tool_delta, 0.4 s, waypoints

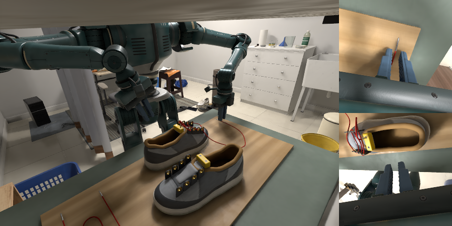R -87 262 516, 29 94 19, -69 35 -63, 12. L 237 413 754, -1 100 1, 76 0 65, 15. Base. Camera 447, -2 45 89, 100 6 0

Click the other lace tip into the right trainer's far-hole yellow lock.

R500500500 L500499508500500499500 B500500500
